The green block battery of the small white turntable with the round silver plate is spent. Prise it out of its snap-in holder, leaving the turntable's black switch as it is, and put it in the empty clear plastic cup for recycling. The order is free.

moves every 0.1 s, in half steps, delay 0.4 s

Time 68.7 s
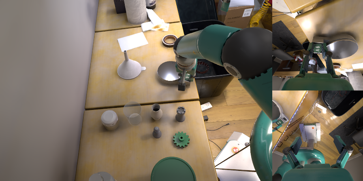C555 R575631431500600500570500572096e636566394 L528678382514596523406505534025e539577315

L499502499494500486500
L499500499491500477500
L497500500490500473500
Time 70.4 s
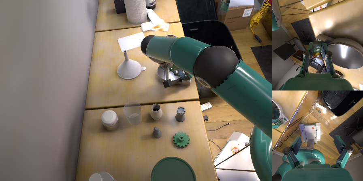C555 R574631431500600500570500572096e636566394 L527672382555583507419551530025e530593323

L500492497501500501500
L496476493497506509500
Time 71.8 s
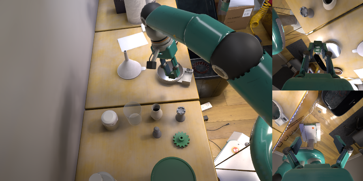C555 R574631431500600500570500572096e636566394 L506652366515597480419524553025e536582319

L434496450489524528500
L436498451489526528500
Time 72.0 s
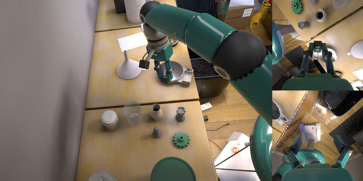C555 R574631431500600500570500572096e636566394 L501651362506597475421520558025e536580317

L436500451489526528500
L443502455489524528500
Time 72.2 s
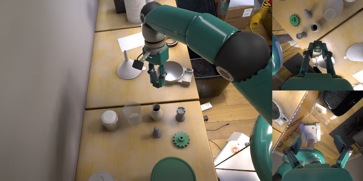C555 R574631431500600500570500572096e636566394 L494650357494596472424514564025e536579314

L449502461489524528500
L461502471492520526500
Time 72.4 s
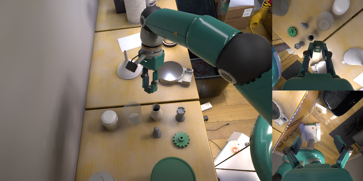C555 R574631431500600500570500572096e636566394 L485650351479593469431508572025e536577311

L473502479493516518500
L486500489496510510500
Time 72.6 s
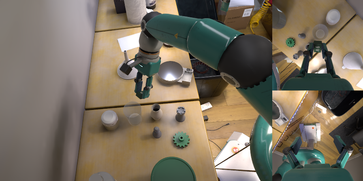C555 R574631431500600500570500572096e636566394 L478651346466588468437504577025e536576308

hold
hold
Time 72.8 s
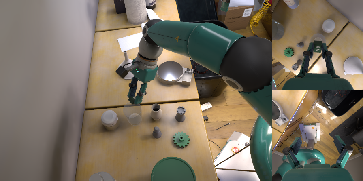C555 R574631431500600500570500572096e636566394 L474651343458585467442502581025e536575306

hold
L503520497
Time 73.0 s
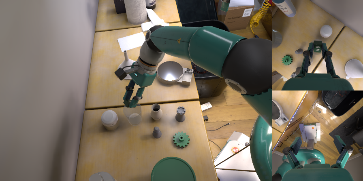C555 R574631431500600500570500572096e636566394 L472652341451581468446501584025e536574305

L503542497
L501548499
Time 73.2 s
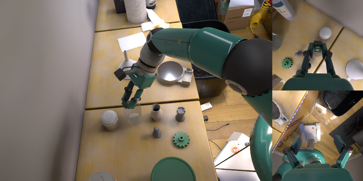C555 R574631431500600500570500572096e636566394 L472652341451581468447501585025e536574305

L500542500
L501532499
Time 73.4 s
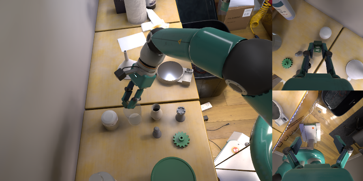C555 R574631431500600500570500572096e636566394 L472653341451581468446500584025e536574305

L503520500
L503508500
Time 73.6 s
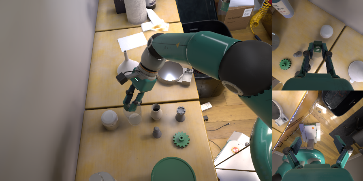C555 R574631431500600500570500572096e636566394 L472659341451581468446501584025e534576306

L501502499
hold
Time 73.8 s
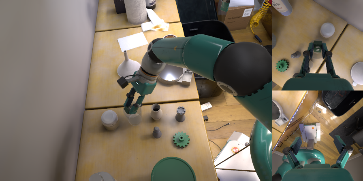C555 R574631431500600500570500572096e636566394 L472663341451581468446501584025e533578307

hold
L501496499501500501510
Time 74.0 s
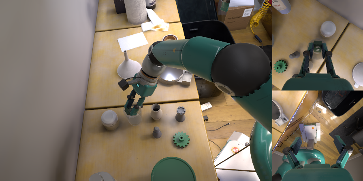C555 R574631431500600500570500572096e636566394 L472664341451581468446501584025e533579308

L500496500501500501506
L500496500500500500500
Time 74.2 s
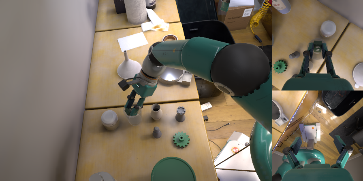C555 R574631431500600500570500572096e636566394 L472665341451581468446501584025e533579308

hold
L503496500
L503484500
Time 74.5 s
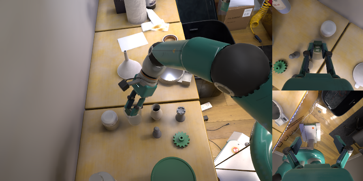C555 R574631431500600500570500572096e636566394 L472664341450581469446500584026e533578307

L506468500500500500505
L513444507
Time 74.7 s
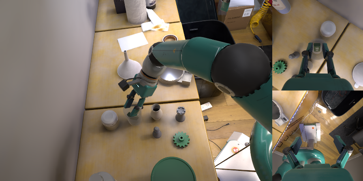C555 R574631431500600500570500572096e636566394 L472664341450581468446500584031e533579308

L523426514500500500529
L537418522
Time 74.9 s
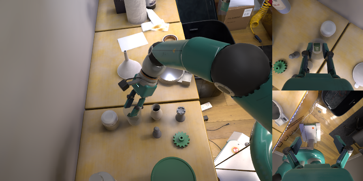C555 R574631431500600500570500572096e636566394 L472664341451581468446500584031e533578307

L550420529500500500535
L550436529
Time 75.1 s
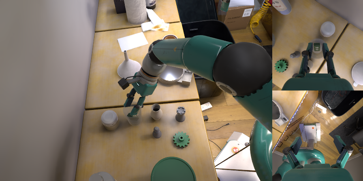C555 R574631431500600500570500572096e636566394 L473660341451581468447500584032e535576306

L541454524
L523476514
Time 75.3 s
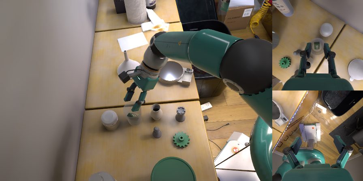C555 R574631431500600500570500572096e636566394 L477650344450581469447500585058e539572306

hold
hold
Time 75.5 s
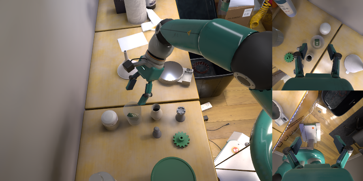C555 R574631431500600500570500572096e636566394 L481644347450581469447500585078e542570306

hold
hold
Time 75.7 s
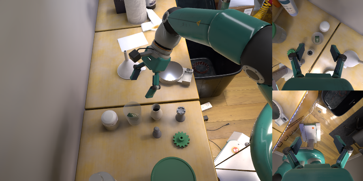C555 R574631431500600500570500572096e636566394 L485640349450581469447500585080e544569306

hold
hold
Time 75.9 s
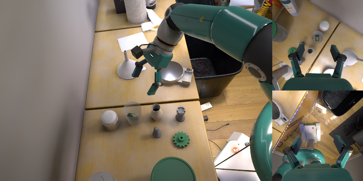C555 R574631431500600500570500572096e636566394 L485640349450581468447500585080e544569307

hold
hold
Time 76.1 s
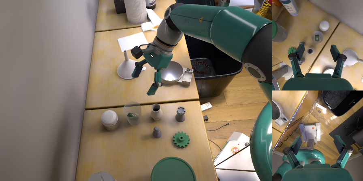C555 R574631431500600500570500572096e636566394 L485640349450581468447500585080e544569307

hold
hold
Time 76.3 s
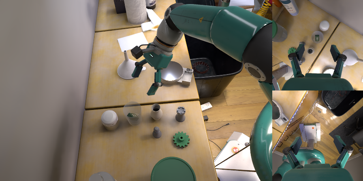C555 R574631431500600500570500572096e636566394 L485640349450581468447500585080e544569307

hold
hold
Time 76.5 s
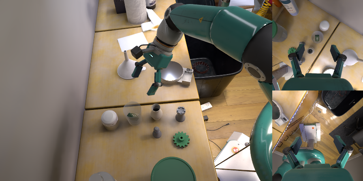C555 R574631431500600500570500572096e636566394 L485640349450581468447500585080e544569307

hold
hold
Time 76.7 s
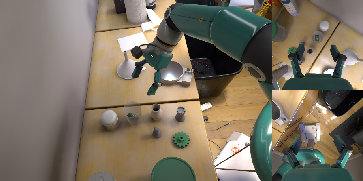C555 R574631431500600500570500572096e636566394 L485640349450581468447500585080e544569307

done
